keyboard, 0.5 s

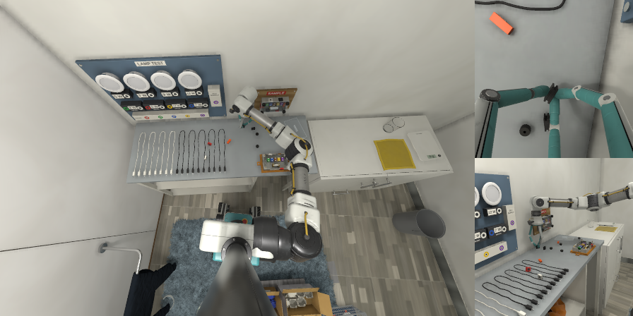R 38 987 590, -5 100 2, 38 0 93, 6, tips 0 -13 199, 4 5 199, -6 5 198. Base. Camera 1042, 0 94 34, 100 0 0

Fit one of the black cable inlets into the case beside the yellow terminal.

> d108 r9 s92 k1 q12 x6 index 1 -2 0 middle -1 -2 1
